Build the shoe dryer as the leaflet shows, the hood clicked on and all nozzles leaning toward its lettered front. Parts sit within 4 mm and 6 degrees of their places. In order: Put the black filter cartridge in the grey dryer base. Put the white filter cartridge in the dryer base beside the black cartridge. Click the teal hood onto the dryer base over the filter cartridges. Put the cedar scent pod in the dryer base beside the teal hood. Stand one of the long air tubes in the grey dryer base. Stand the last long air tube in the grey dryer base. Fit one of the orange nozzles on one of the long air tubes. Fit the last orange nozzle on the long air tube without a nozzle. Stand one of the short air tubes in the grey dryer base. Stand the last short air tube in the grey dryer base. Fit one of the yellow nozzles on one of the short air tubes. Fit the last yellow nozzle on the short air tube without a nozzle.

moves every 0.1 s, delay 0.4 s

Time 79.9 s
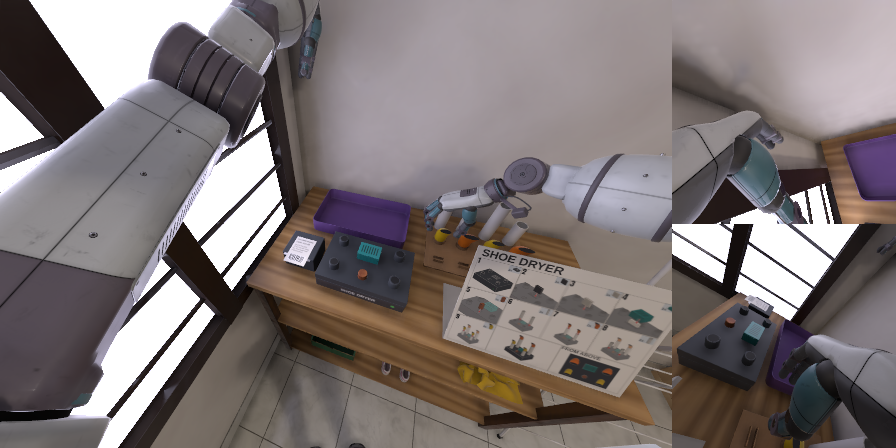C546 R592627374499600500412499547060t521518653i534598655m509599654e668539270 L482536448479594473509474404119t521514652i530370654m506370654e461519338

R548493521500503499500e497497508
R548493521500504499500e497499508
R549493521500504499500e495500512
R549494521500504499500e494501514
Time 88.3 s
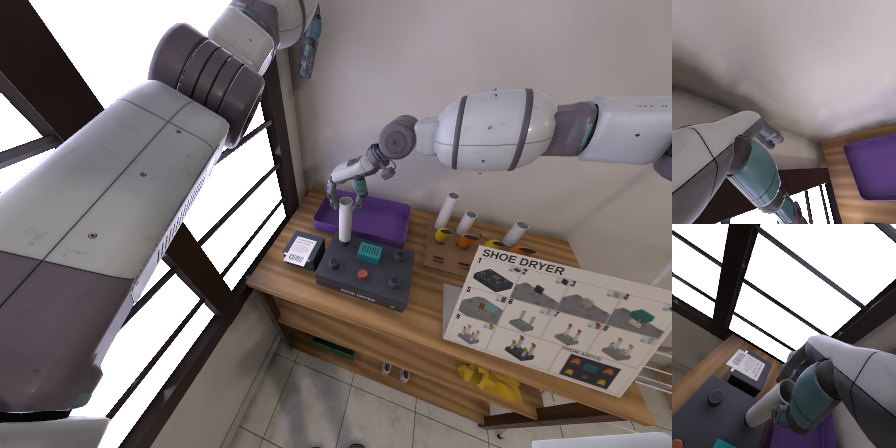C545 R510609380500600500406500535033t521531653i534583654m508584654e632526319 L482535448479594473509474404119t521514652i530370654m506370654e460520338

R500512500e498503501
R500508499e499500501
R500502500
hold
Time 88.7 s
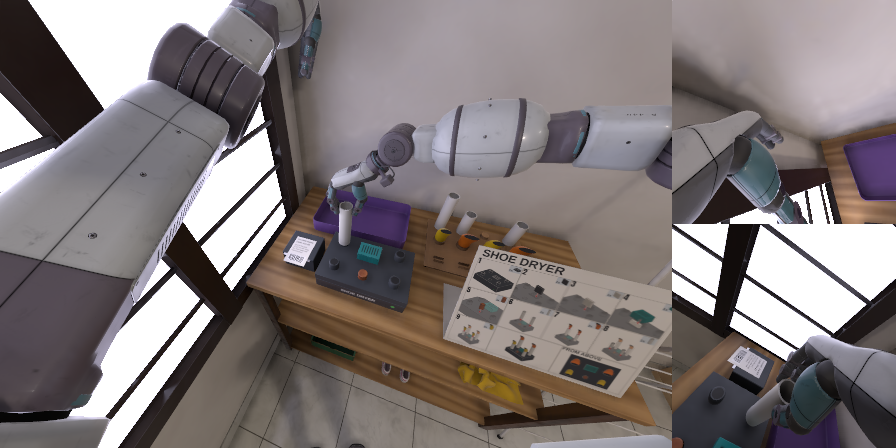C546 R510613380500600500406500535033t521531653i534583654m508584654e631528319 L482535448479594473509474404119t521514652i530370654m506370654e460520338

hold
Rt502515497i498491498m500493498
R500500500t501505499i499497499m500498499
Rt500499500i500501500m500501500
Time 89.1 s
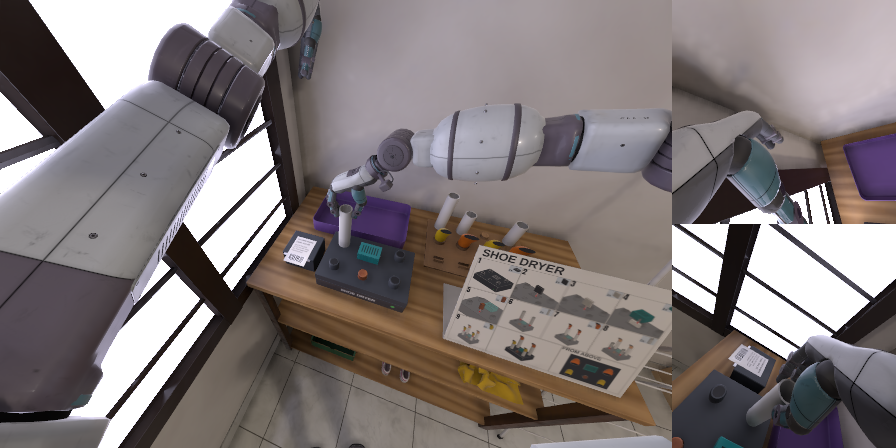C545 R510616380500600500406500535033t521531653i534583654m508584654e631529320 L482536448479594473509474404119t521514652i530370654m506370654e460520339

hold
Ri500501500m500501500
Rt500499500i500501500m500501500
Rt500497500i500503500m500503500
R500498500t500493500i500508500m500507500
R500487500t500490500i500511500m500510500
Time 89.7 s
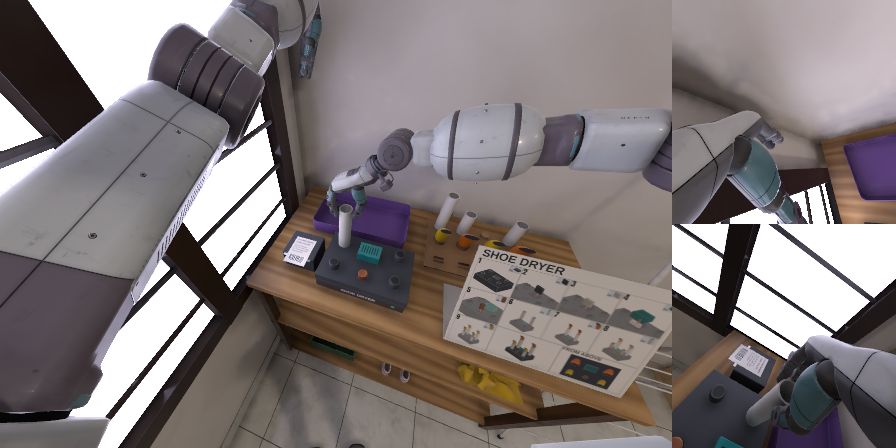C546 R510616380500600500406500535037t521529653i534585654m508586654e631529320 L482535448479594473509474404119t521514652i530370654m506370654e460520338

R502475501i500509500m500509500
R512473504
R524478507e514493487
R537486512500502500500e519497482
R546493516500504500500e522502480
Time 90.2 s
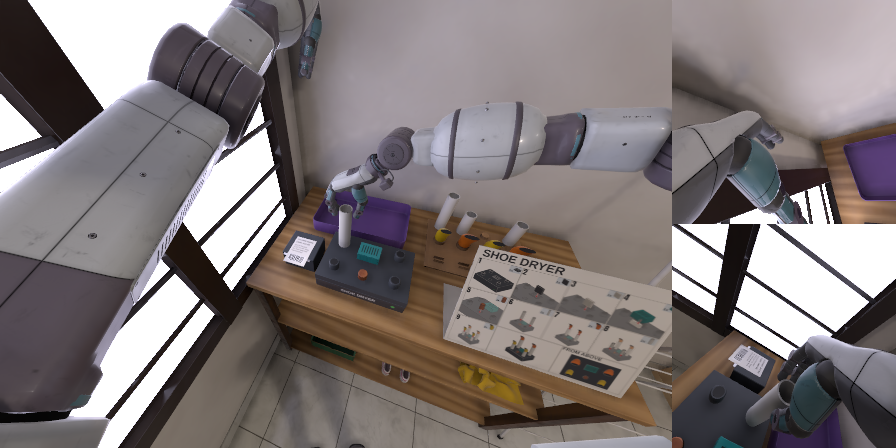C546 R510613380500600500406500535050t521523653i534593655m509593654e631528319 L482535448479594473509474404119t521514652i530370654m506370654e460520338

R550500518499505500500e522506480
R550505517499504500500e520508481
R549503518500504500500e518506481
R548504517500504500500e516506483
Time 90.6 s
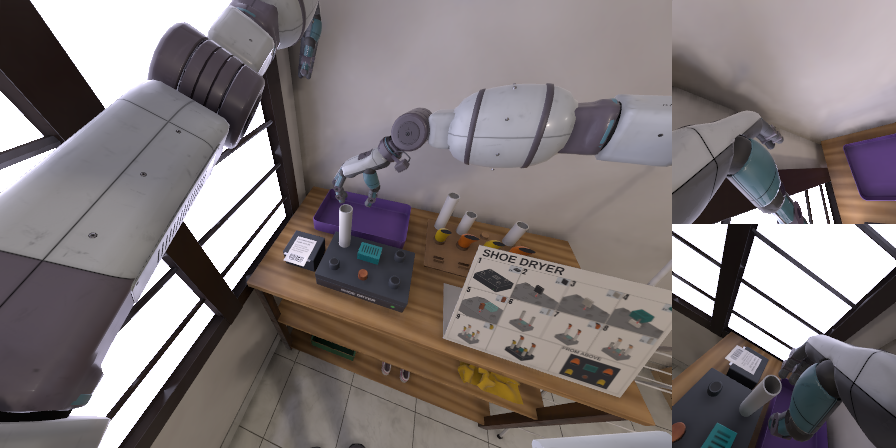C545 R520604383500600500407500536059t521518653i534598655m509598654e637526314 L482536448479594473509474404119t521514652i530370654m506370654e461520339

R548507516500504499500e514508485
R548508516500504499500e512508486
R549506518500503500500e510506487
R549508517500503500500e509506488
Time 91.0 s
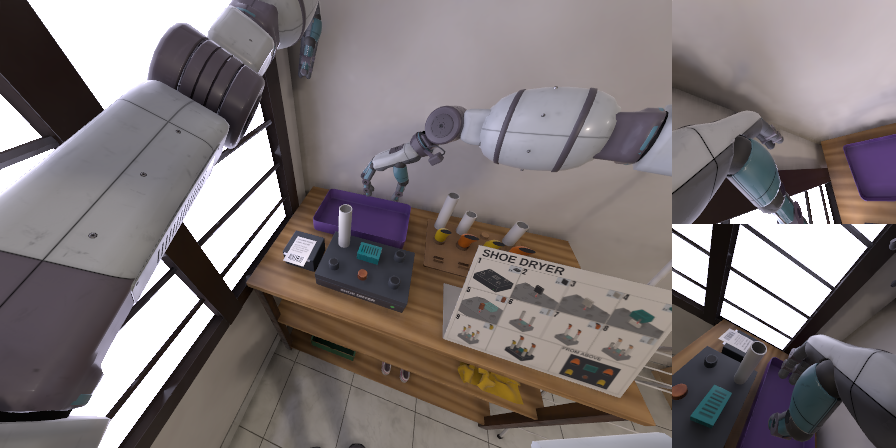C546 R541605391499600500409500542059t521518653i534598655m509598654e646528305 L482535448479594473509474404119t521514652i530370654m506370654e460519338

R549510516500504499500e508507490
R548508517501504499500e506507493
R548508517501504499500e505506494
R548509516500504499500e503506496
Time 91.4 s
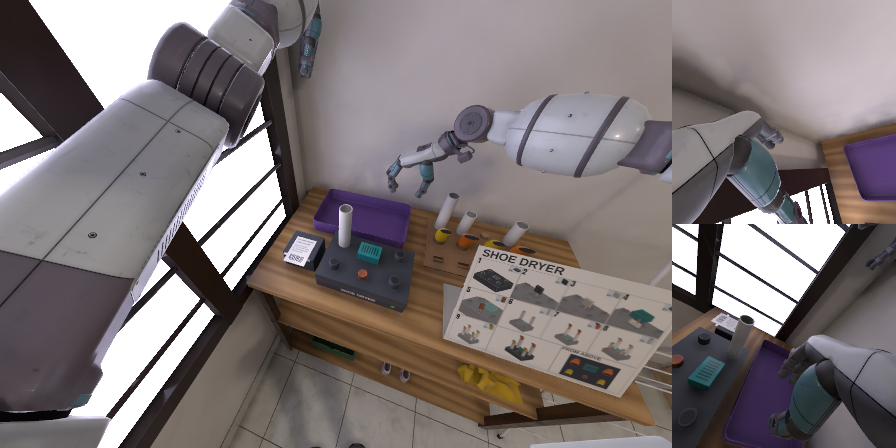C546 R563607399499600500412499547059t521518653i534598655m509598654e652532299 L482535448479594473509474404119t521514652i530370654m506370654e460519338

R548510516500504499500e502507498
R547509517500504499500e500507499
R545510515500504499500e499507501
R540510514e498506502
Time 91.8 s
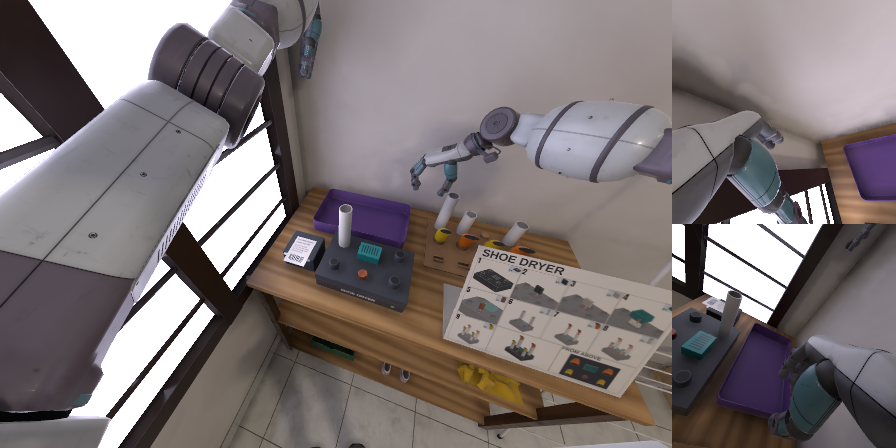C546 R584611406500600500414500552059t521518653i534598655m509598654e655535295 L482535448479594473509474404119t521514652i530370654m506370654e460520338

R529511510500502499500e497506504
R518510507e498505503
R508504504e499502501
R502502501e499501500
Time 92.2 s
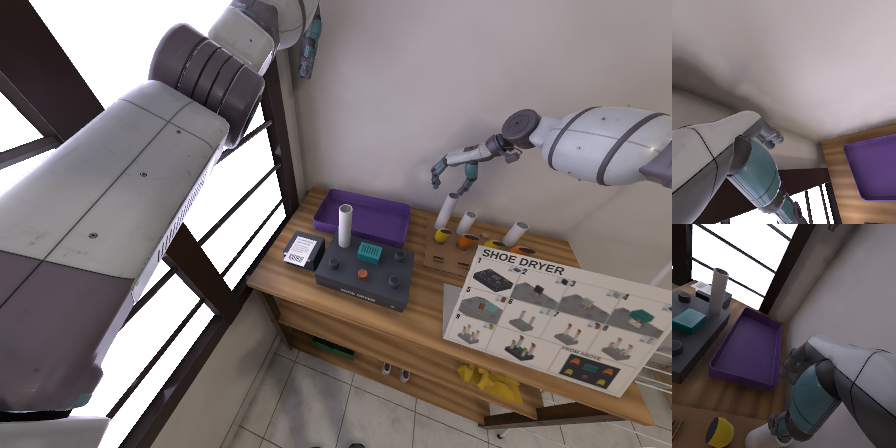C546 R604615413500600500418500557059t521518653i534598655m509598654e655538295 L482535448479594473509474404119t521514652i530370654m506370654e460520338

Re499499501
hold
R500502499
hold
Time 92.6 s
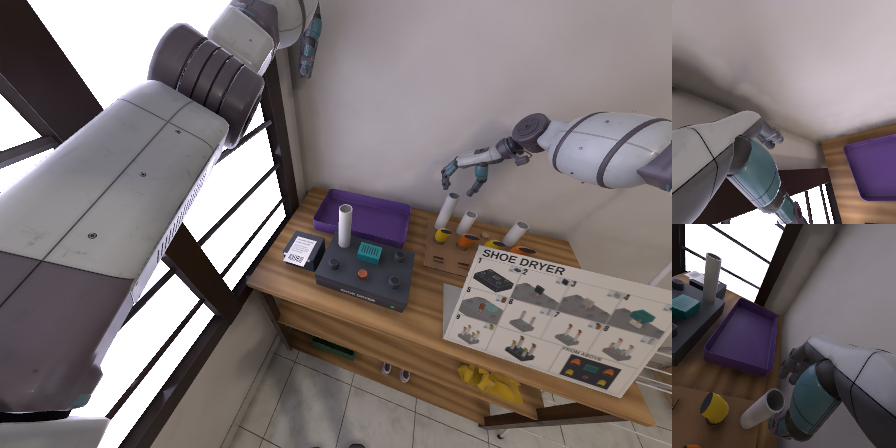C546 R614619416500600499419501558060t521518653i534598655m509598654e654540296 L481536448479594473509474404119t521514652i530370654m506370654e460520338

hold
hold
R499508499
R499516499
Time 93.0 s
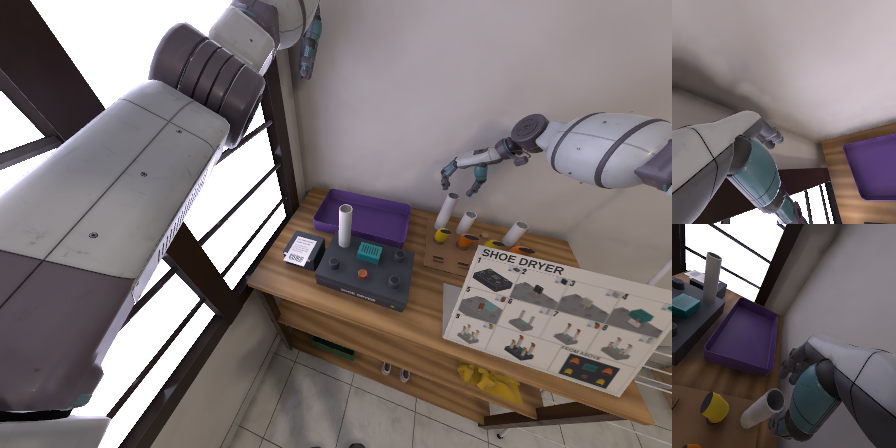C545 R614619417501600500419501558060t521518653i534598655m509598654e654540297 L482536448479594473509474404119t521514652i530370654m506370654e461520339

R500521500
R500520501
R500518500
R500514499
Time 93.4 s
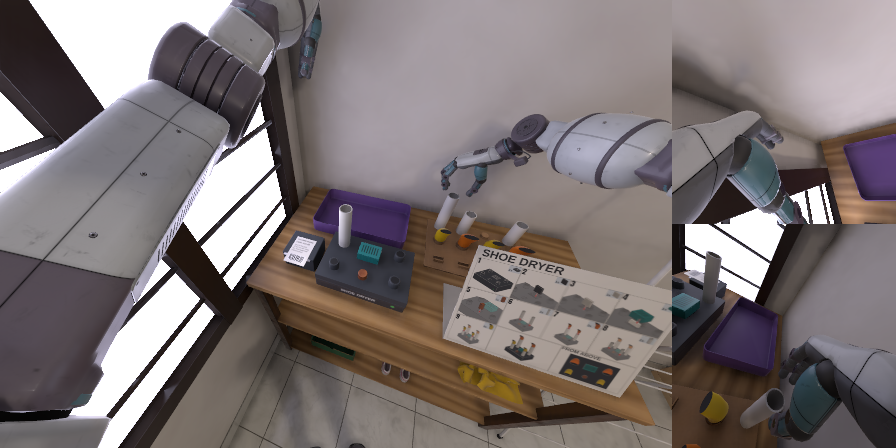C545 R614621417501600500419501558060t521518653i534598655m509598654e654541297 L482536448479594473509474404119t521514652i530370654m506370654e461520339

R500507499
R500502500
hold
hold
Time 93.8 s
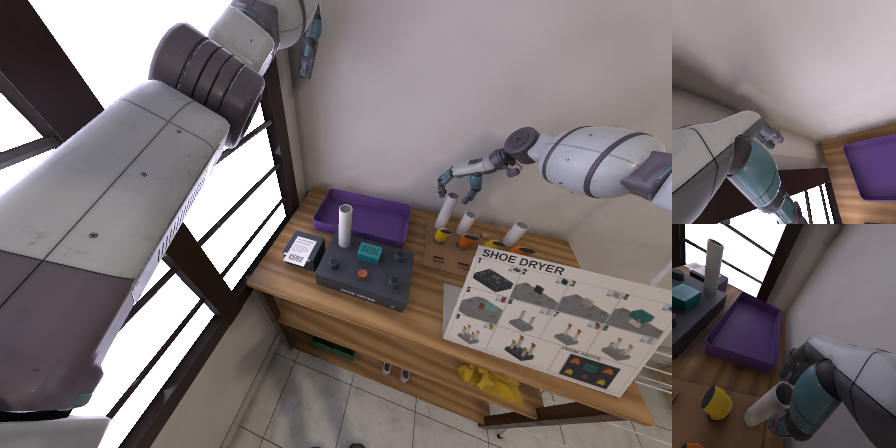C546 R613629416501600499419501558060t521518653i534598655m509598654e652545297 L482536448479594473509474404119t521514652i530370654m506370654e460520338

R500501500t500503500i500498500m500499500
R500501500t500507500i500495500m500496500
Rt500506500
Ri500495500m501496500
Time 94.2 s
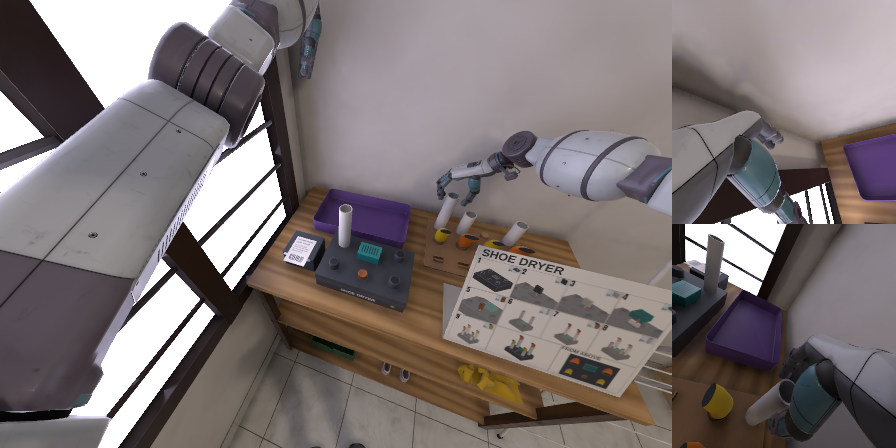C545 R613631417501600500419501558060t521518653i534598655m509598654e652546298 L482535448479594473509474404119t521514652i530370654m506370654e460520339

Rt500503500i500495500m501496500
Ri500495500m500496500
Rt500503500i500495500m500496500
Rt500503500i500495500m500496500
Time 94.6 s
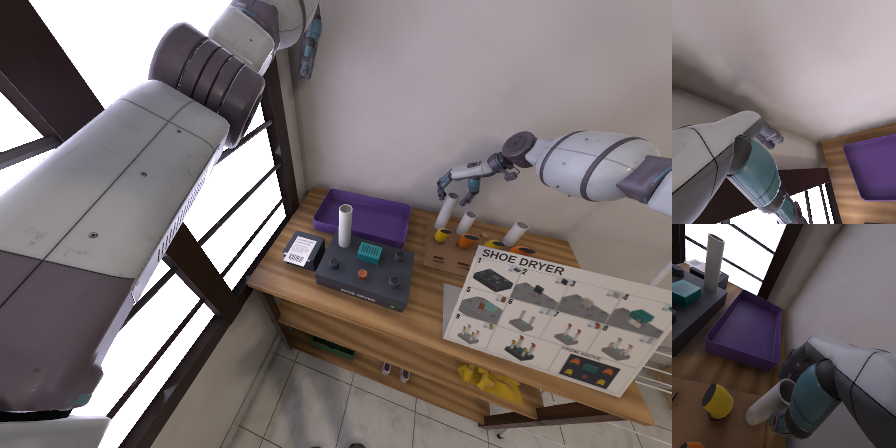C546 R613631416501600500419501558051t521523653i534594655m509595654e652546298 L482536448479594473509474404119t521514652i530370654m506370654e460520338

Rt500503500i500495500m500496500
Rt500503500i500495500m500496500
Rt500499500i499500500m500496500
R500499500m500496500
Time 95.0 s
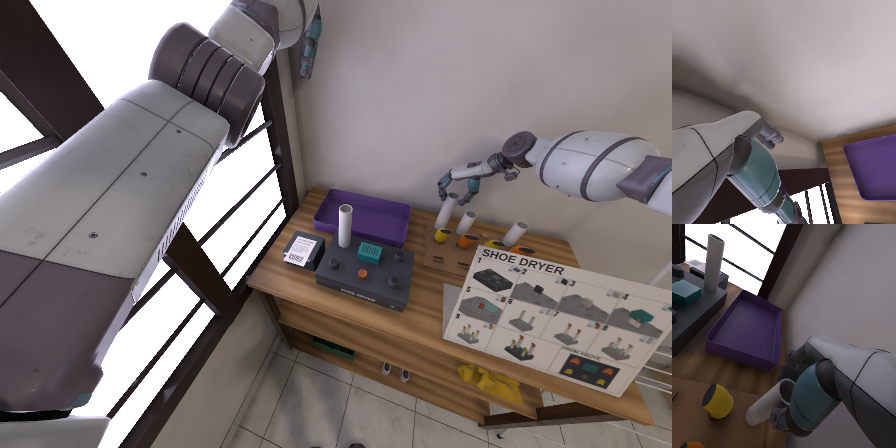C546 R613631416501600500419501558043t522526653i534588655m509591654e652546298 L482536448479594473509474404119t521514652i530370654m506370654e460520338

R500492500m500496500e501493499
R499482499t500505500i500497500m500499500e503489498
R494474496t501513498i500493499m500497499e505487494
R487471491500499500500t501520496i499490498m499495498e507487491
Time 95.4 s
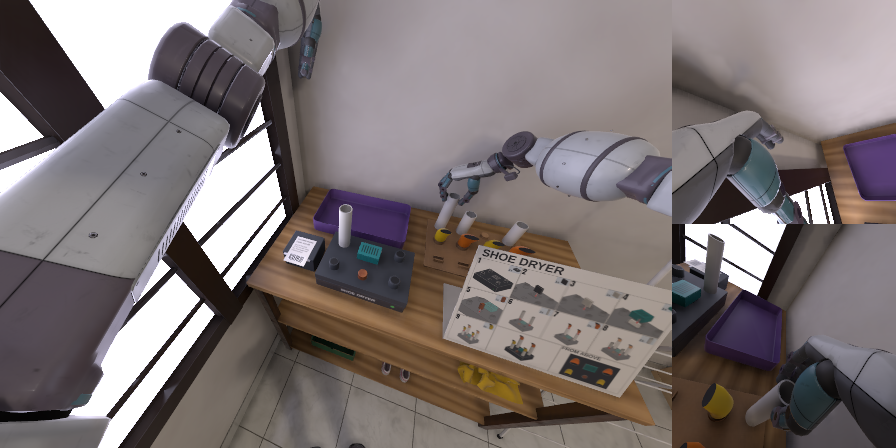C546 R613631416501600500419501558037t521527653i534584655m509586654e652546298 L482536448479594473509474404119t521514652i530370654m506370654e460520338

R478468485500498501500t502520495i499489497m499493497e509485488
R470470479500496501500t502519495i499488497m499492497
R467473476500495500500t502520495i499486496m500491497
R465476474499495500500
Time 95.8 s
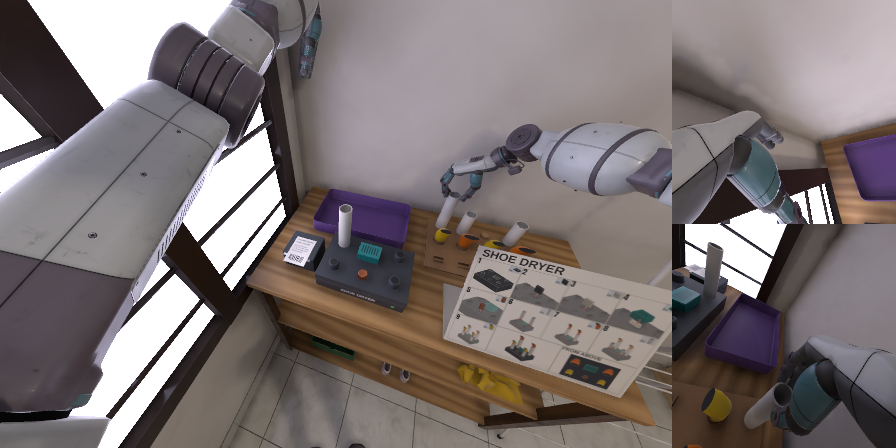C546 R612625415501600500419501558035t521528653i534584655m509584654e654542296 L481536448479594473509474404119t521514652i530370654m506370654e460520338

R464482471499495500500e507491489
R463487469499495501500e506492489
R464490467499495501500e506494489
R465492466500495501500e506496489
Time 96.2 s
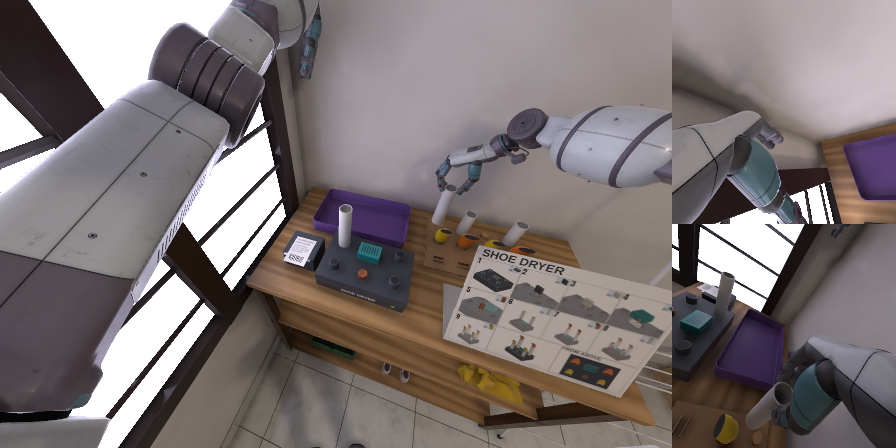C545 R601611407501600501416500554033t521530653i534584655m508583654e658536291 L482535448479594473509474404119t521514652i530370654m506370654e460520338

R465497464499495501500t503521495i497487497e506498490
R466498464499495501500
R466498464500494500500
R466499464500494500500
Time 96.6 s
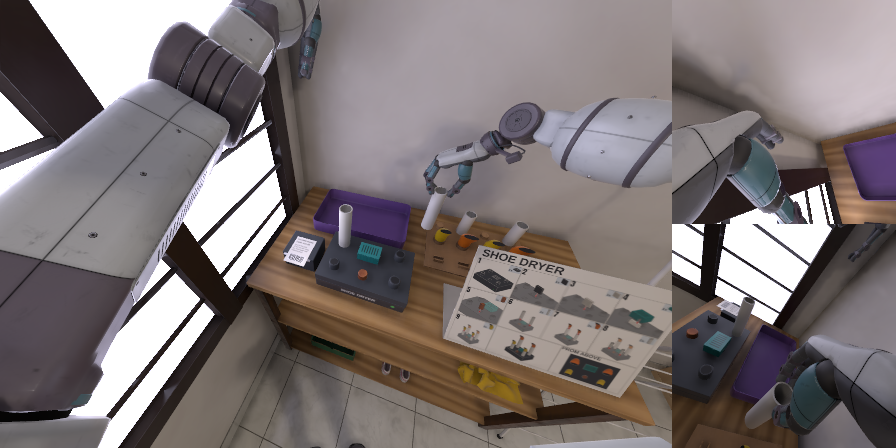C546 R585605394501600500412501548032t521530653i535583655m509583654e661533285 L482535448479594473509474404119t521514652i530370654m506370654e461519338

R468501466499495501500
R473503469499496501500e501498498
R481505479
R489506488
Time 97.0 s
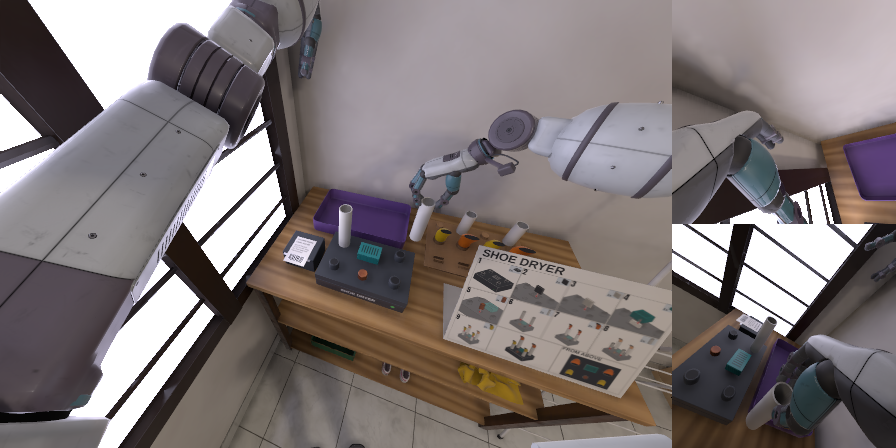C546 R570604377501600501409501541033t521530653i534584655m509583654e663532281 L482535448479594473509474404119t521514652i530370654m506370654e460520338

R494504494499499501500
R498502497
R499503499
hold
